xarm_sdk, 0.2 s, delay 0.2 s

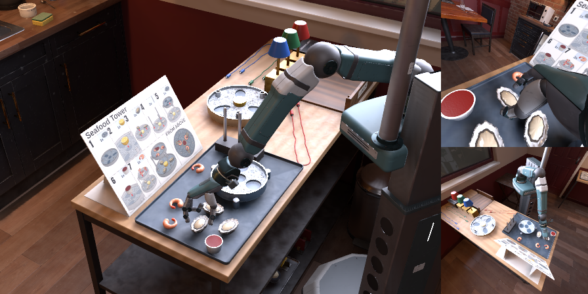R 95 698 885, -33 21 -92, 54 84 0, 35, tips 15 12 125, 15 81 125, 6 43 74. Base. Camera -990 1106 2016, 73 -33 -60, -41 -91 -1
arm.set_servo_cartesian([95.2, 698.3, 884.9, -179.9, -22.8, 147.2])
arm.set_gripper_position(313)
arm.move_thumb(15.0, 12.1, 124.6)
arm.move_index(15.3, 81.4, 125.2)
arm.move_middle(6.3, 43.5, 74.1)
base.move(0.0, 0.0, 0.0)

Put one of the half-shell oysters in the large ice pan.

arm.set_servo_cartesian([94.3, 697.2, 879.0, -179.9, -22.9, 147.2])
arm.set_gripper_position(273)
arm.move_thumb(15.0, 17.1, 124.6)
arm.move_index(15.3, 76.4, 125.2)
arm.move_middle(6.3, 43.5, 74.2)
base.move(-0.3, 0.0, 0.0)
